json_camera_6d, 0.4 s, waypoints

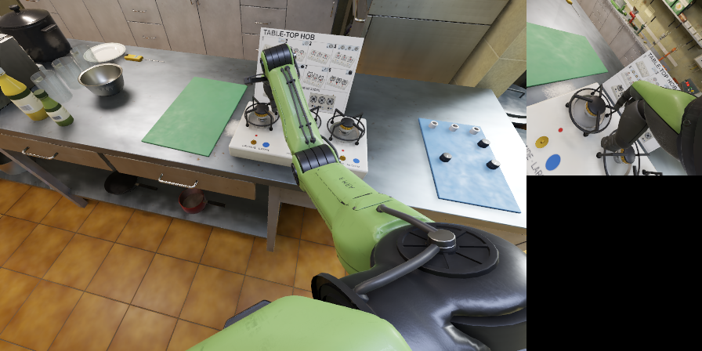R 29 -255 775, 14 55 82, -17 -80 57, 40, tips 15 9 124, 15 85 125, 6 43 75, -10 40 66. Base. Head -26 54. Camera 672, 0 -58 -81
{"arm": {"position": [0.029, -0.255, 0.775], "rotation": [-0.976, 0.215, 0.016, -0.168, -0.804, 0.571], "gripper": 0.040, "thumb": [0.015, 0.009, 0.124], "index": [0.015, 0.085, 0.125], "middle": [0.006, 0.043, 0.075], "ring": [-0.010, 0.040, 0.066]}, "base": [0.000, 0.000, 0.000], "head": [-0.451, 0.951]}

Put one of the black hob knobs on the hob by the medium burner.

{"arm": {"position": [0.042, -0.241, 0.762], "rotation": [-0.996, -0.069, 0.051, 0.086, -0.808, 0.582], "gripper": 0.041, "thumb": [0.015, 0.008, 0.125], "index": [0.015, 0.085, 0.126], "middle": [0.006, 0.043, 0.074], "ring": [-0.010, 0.040, 0.065]}, "base": [0.000, 0.000, 0.000], "head": [-0.450, 0.951]}
